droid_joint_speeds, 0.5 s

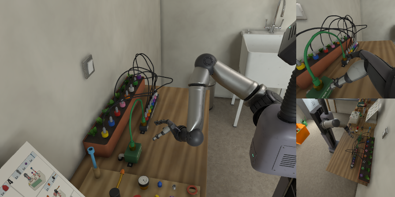R joints 121 19 43 127 49 99 36, 501 -106 134, 88 6 -47, 9 -99 4, 81, tips 13 -10 103, 20 87 105, 5 89 106, -8 34 55. Torso joints 731. Base. Camera 328 625 808, 22 -80 -56, -97 -23 -5

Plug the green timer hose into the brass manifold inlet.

[0.12, -0.09, 0.04, -0.02, 0.24, -0.05, -0.05, 0.00, 0.000, 0.000, 0.000, 0.000, 0.000, 0.000, 0.000, 0.000, 0.000, 0.000, 0.000, 0.000, 0.000, 0.000, 0.000, 0.000]
